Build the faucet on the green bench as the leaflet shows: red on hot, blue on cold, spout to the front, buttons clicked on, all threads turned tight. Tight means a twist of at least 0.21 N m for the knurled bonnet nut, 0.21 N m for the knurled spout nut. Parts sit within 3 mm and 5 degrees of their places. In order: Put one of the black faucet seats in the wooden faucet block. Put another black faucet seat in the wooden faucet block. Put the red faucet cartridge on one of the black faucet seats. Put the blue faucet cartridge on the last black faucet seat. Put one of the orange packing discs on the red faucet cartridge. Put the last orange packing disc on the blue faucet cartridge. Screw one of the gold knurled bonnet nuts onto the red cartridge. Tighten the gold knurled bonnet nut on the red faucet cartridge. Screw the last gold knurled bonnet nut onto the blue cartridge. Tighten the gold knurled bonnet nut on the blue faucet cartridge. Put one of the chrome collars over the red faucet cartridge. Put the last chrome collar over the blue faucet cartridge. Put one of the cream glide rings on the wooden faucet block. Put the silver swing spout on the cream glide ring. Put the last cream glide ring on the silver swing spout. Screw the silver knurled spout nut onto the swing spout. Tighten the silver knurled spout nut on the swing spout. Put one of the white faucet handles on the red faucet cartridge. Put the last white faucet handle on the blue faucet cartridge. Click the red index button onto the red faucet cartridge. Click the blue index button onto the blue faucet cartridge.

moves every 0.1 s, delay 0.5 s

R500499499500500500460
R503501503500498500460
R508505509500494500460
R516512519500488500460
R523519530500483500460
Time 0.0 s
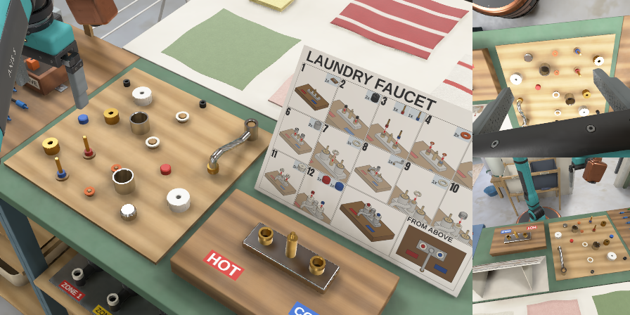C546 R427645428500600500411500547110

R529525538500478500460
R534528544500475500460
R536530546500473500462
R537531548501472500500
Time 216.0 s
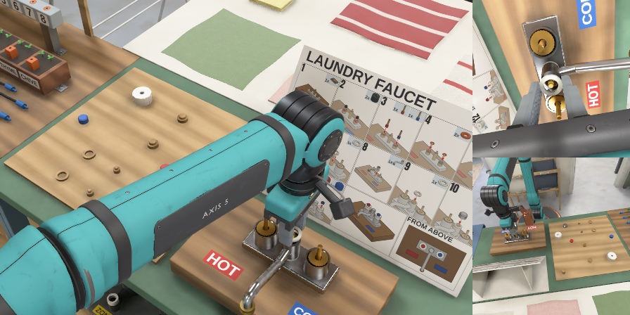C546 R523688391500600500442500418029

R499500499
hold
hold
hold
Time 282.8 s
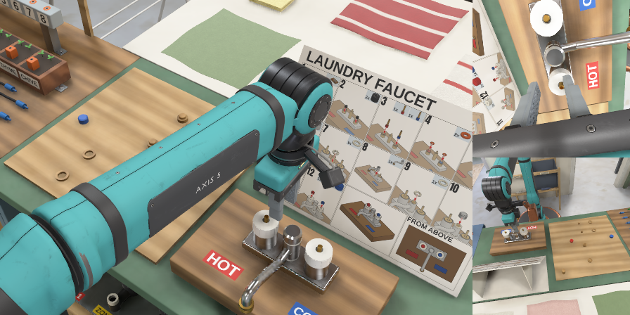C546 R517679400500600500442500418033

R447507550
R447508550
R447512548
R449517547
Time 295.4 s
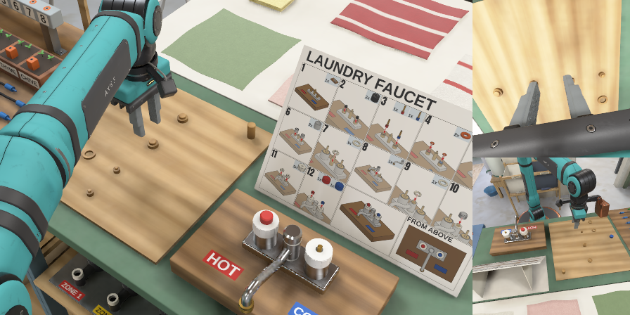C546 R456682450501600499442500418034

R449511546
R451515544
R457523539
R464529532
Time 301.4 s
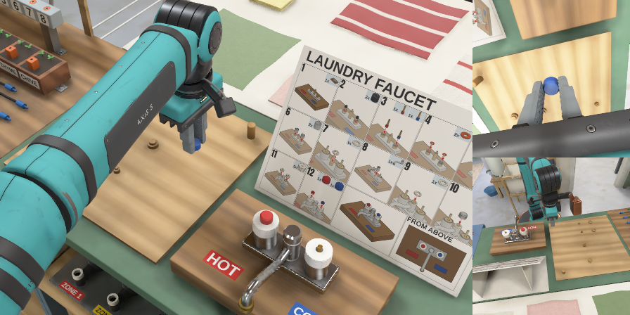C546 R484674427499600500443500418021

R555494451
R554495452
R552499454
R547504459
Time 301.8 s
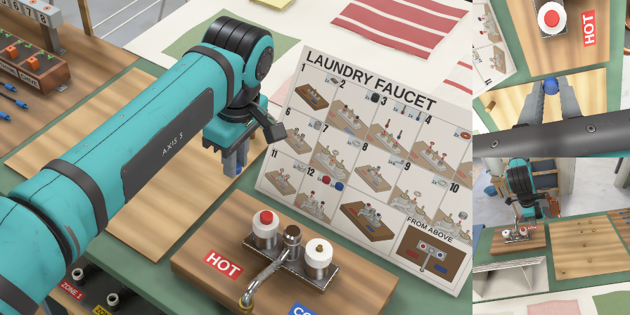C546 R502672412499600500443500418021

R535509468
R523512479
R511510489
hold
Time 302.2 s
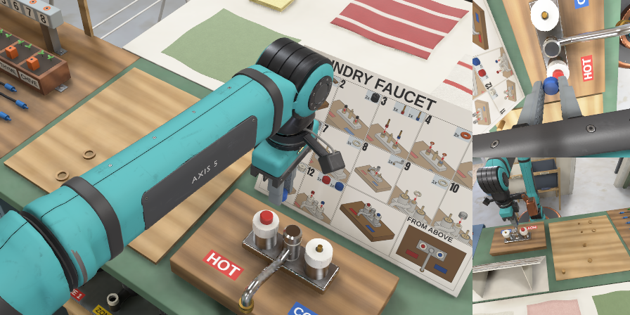C546 R520671396499600501443500418021

hold
hold
hold
hold
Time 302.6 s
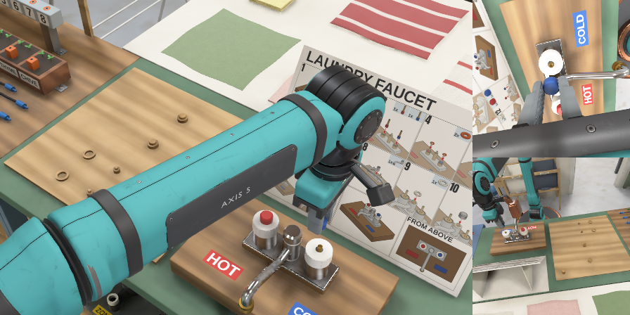C546 R532673385499600500442500418021

hold
R498499500
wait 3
R499499500
hold
hold
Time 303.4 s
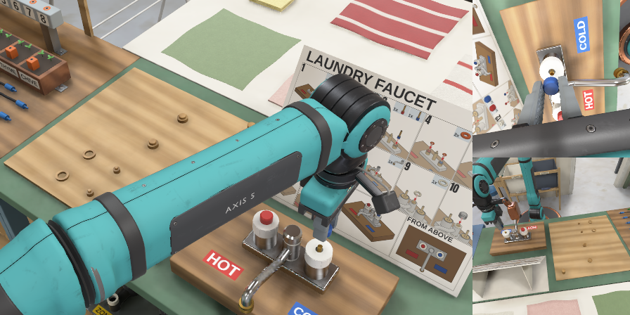C546 R534675384500600500442500418021

R498509499
R498518499
R498524499
R499523499
R499516499
R499510499
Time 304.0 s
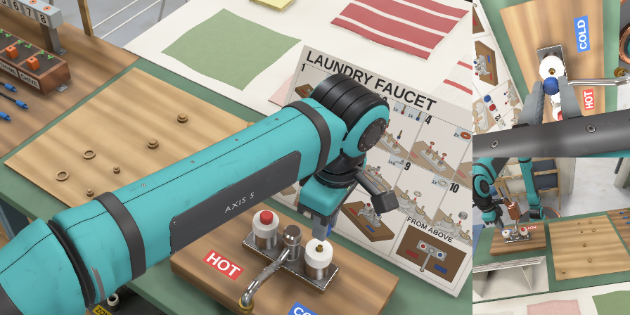C546 R534675384500600500442500418021

R499504499
R499502499
R499501499
R499501500
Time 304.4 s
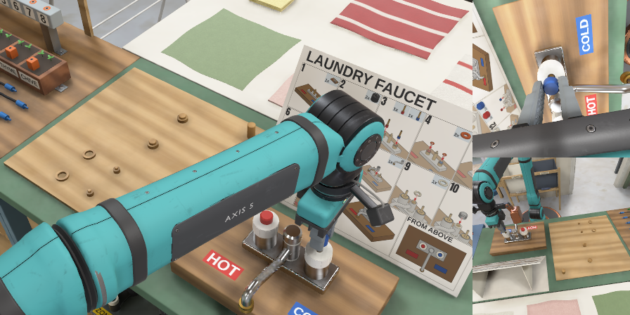C546 R533682384500600500442500418021

R499501500
hold
hold
hold
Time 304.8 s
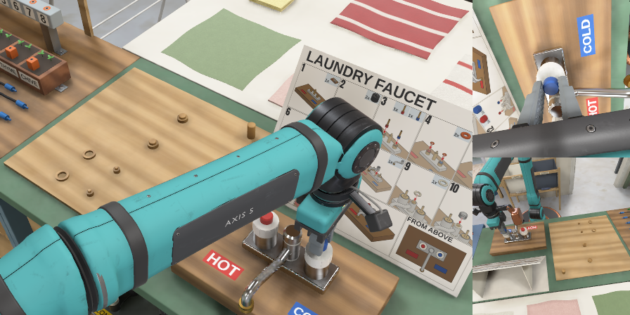C546 R533684384500600500442500418021

R499501499
R499504499
R499506499
R499506499
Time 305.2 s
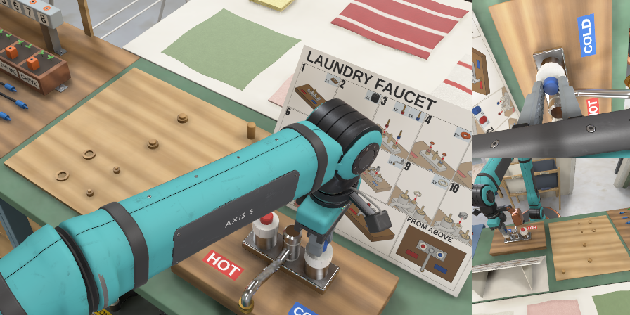C546 R533685384500600500442500418021

R499505500
R499504500
R499505500
R499504500
R499502499
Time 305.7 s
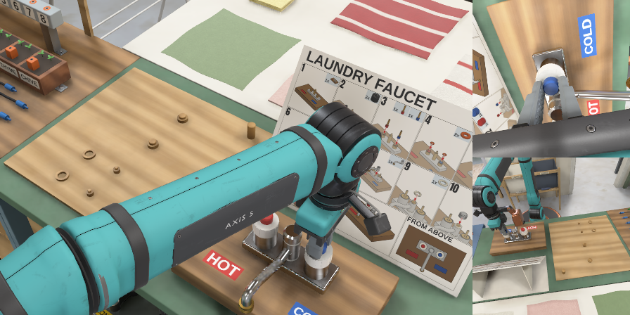C546 R533687384500600500442500418021

R499500499
R499498499
R499497499
R499496499
hold
hold
R499496500500500500510
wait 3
R499498499
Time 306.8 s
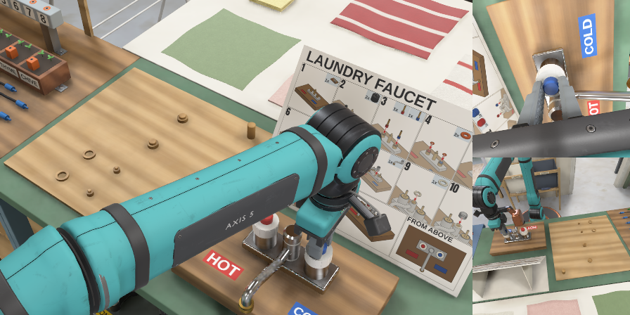C546 R533687384500600500442500418021

R499489499
R499478499500500500540
R499460499500500500540
R499447499500500500540
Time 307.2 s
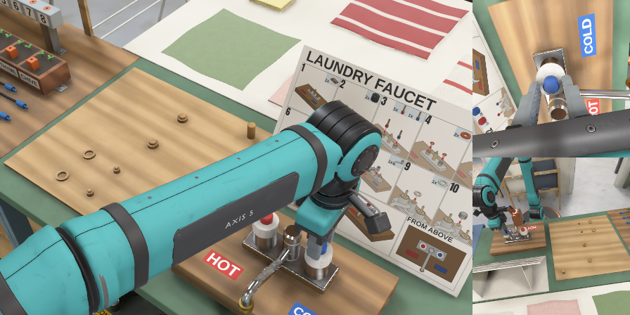C546 R533686384500600500442500418031

R499438499500500500540
R499439500500500500531
R499449500
R499462500
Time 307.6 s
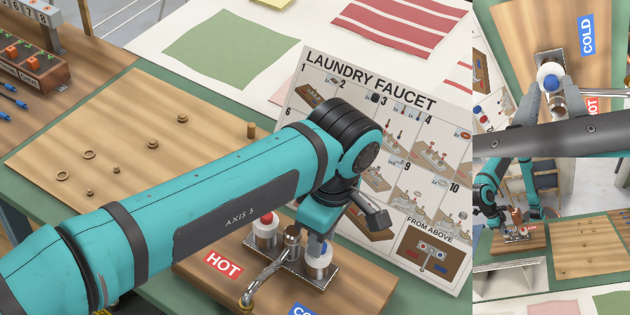C546 R533683384500600500442500418038

R499478499
hold
hold
hold
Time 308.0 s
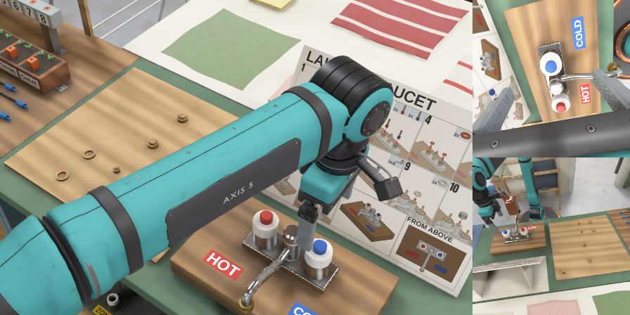C546 R533666384500600500442500418110

hold
hold
hold
hold
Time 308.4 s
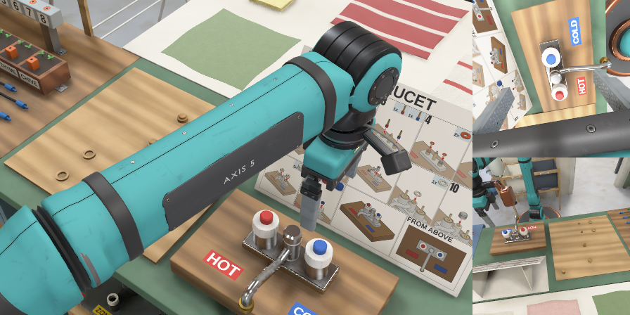C546 R533656384500600500442500418110

hold
hold
hold
hold
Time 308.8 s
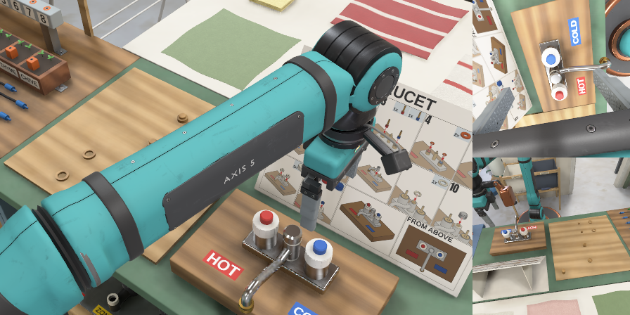C546 R533656384500600500442500418110

hold
hold
hold
hold
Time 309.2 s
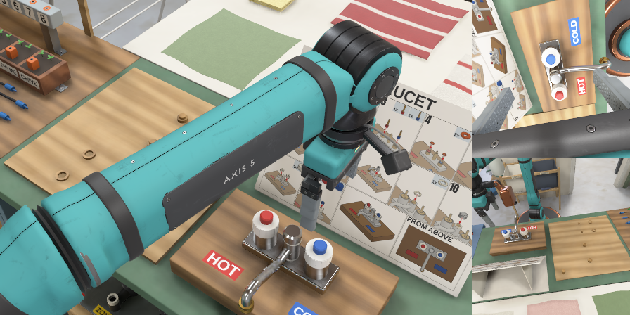C546 R533656384500600500442500418110

done
